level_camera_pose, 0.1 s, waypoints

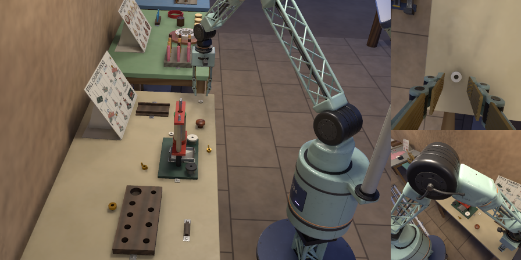R 74 1111 1969, 0 100 0, -100 0 2, 48. Base. Camera 1185, 2 57 82, 100 -4 0
R519778742500600500400500502048 B500500500

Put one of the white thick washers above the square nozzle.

R519787742500600500400500502048
